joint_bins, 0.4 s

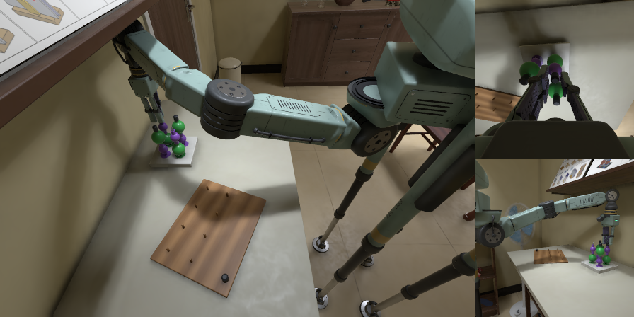R joints -33 108 88 65 74 100 137, 846 -7 155, 0 0 -100, 17 -98 0, 21. Torso joints 599. Base. Camera 392 511 583, 22 -65 -72, -96 -28 -4

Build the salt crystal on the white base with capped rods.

128 129 128 127 128 129 128 58 128 128 128 128
